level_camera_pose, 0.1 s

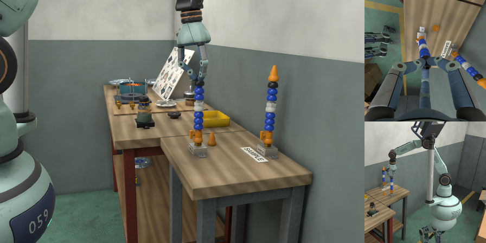R 46 126 901, 12 99 -1, 99 -13 -9, 10, tips 0 -8 145, 12 7 146, -15 9 146. Base. Camera 1162, 0 28 96, 100 -1 0
R511531475512599499599487491010t500500500i500500500m500500500 B500500500

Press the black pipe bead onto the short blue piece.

R511532475512599499599487491013t500520487i472488480m527484481
